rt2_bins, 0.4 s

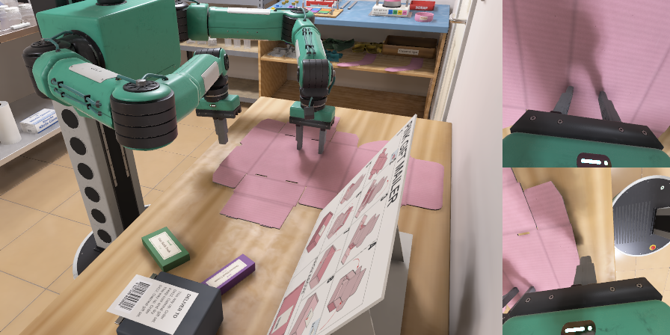R 386 -41 48, 10 0 -100, -100 -2 -10, 0. L 602 59 15, 0 0 -100, -100 0 0, 50. Base. Camera 859 -883 567, -36 76 -54, 91 41 -3

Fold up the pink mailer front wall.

0 125 130 119 128 127 128 255 128 128 128 128 128 128 139 128 128 128
